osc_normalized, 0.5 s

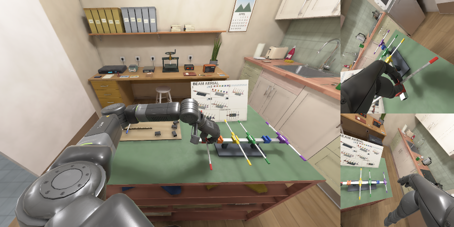R 445 -130 519, 0 0 -100, 100 0 0, 96, tips 15 -12 123, 21 106 124, 4 106 125, -13 107 122, -28 104 102. L 461 142 115, 19 13 -97, -55 83 1, 5, tips 15 -36 124, 24 -56 125, 6 -58 125, -10 -43 56, -22 -41 51. Base. Head 38 36. Camera 75 55 556, 62 50 -61, 62 -79 -2

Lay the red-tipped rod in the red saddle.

[0.000, 0.000, 0.000, 0.000, 0.000, 0.000, -1.00, 0.000, 0.000, 0.000, 0.000, 0.000, 0.000, 0.000, 0.000, 0.000, 0.000, 0.000, 0.000, 0.000, 0.000, 0.000, -0.008, 0.004, -0.016, -0.009, 0.012, 0.014, 1.00, -0.007, 0.008, 0.004, 0.000, 0.000, 0.000, 0.000, 0.000, 0.000, 0.000, 0.000, 0.000, -0.003, -0.006, 0.000, 0.000, 0.000, 0.000, 0.000, 0.000]
